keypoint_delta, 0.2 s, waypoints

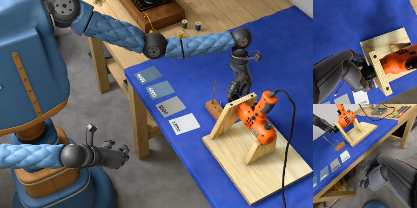R -151 1069 700, 3 59 80, 85 40 -33, 20, tips 16 29 124, 25 65 124, 6 65 124, -14 66 121. L 267 1041 882, -43 63 -65, -60 -74 -32, 33, tips 17 -12 123, 27 -80 125, 6 -44 75, -13 -40 67. Camera 1188, -1 77 64, 100 2 0

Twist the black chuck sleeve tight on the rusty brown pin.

R500500500496498501503502498t500500500i500500500m500500500r500500500 L490490495517527508519512509t500500500i500500500m500500500r500500500
